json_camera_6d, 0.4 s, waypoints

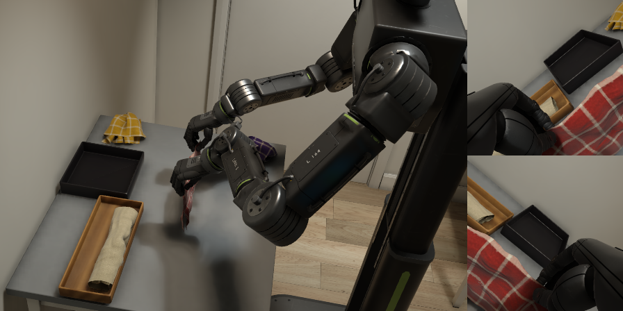R -97 -20 1558, -17 80 57, -98 -20 -1, 0, tips 13 37 102, 17 48 105, 4 49 105, -11 44 102, -24 46 92. L -116 77 1435, -15 72 68, 98 20 1, 0, tips 13 -38 102, 17 -48 105, 3 -47 104, -11 -44 102, -23 -46 92. Base. Camera 1111, 11 -77 -63
{"right": {"position": [-0.097, -0.020, 1.558], "rotation": [-0.106, 0.561, -0.821, -0.980, -0.197, -0.008], "gripper": 0.000, "thumb": [0.013, 0.037, 0.102], "index": [0.017, 0.048, 0.105], "middle": [0.004, 0.049, 0.105], "ring": [-0.011, 0.044, 0.102], "little": [-0.024, 0.046, 0.092]}, "left": {"position": [-0.116, 0.077, 1.435], "rotation": [0.126, -0.667, 0.734, 0.980, 0.198, 0.011], "gripper": 0.000, "thumb": [0.013, -0.038, 0.102], "index": [0.017, -0.048, 0.105], "middle": [0.003, -0.047, 0.104], "ring": [-0.011, -0.044, 0.102], "little": [-0.023, -0.046, 0.092]}, "base": [0.000, 0.000, 0.000]}

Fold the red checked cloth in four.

{"right": {"position": [-0.132, -0.026, 1.567], "rotation": [-0.125, 0.558, -0.821, -0.977, -0.215, 0.002], "gripper": 0.000, "thumb": [0.014, 0.050, 0.096], "index": [0.018, 0.040, 0.101], "middle": [0.003, 0.044, 0.103], "ring": [-0.011, 0.044, 0.102], "little": [-0.023, 0.046, 0.092]}, "left": {"position": [-0.154, 0.071, 1.445], "rotation": [0.146, -0.663, 0.735, 0.976, 0.216, 0.002], "gripper": 0.000, "thumb": [0.015, -0.051, 0.096], "index": [0.016, -0.038, 0.101], "middle": [0.004, -0.046, 0.103], "ring": [-0.011, -0.045, 0.102], "little": [-0.023, -0.046, 0.092]}, "base": [0.000, 0.000, 0.000]}
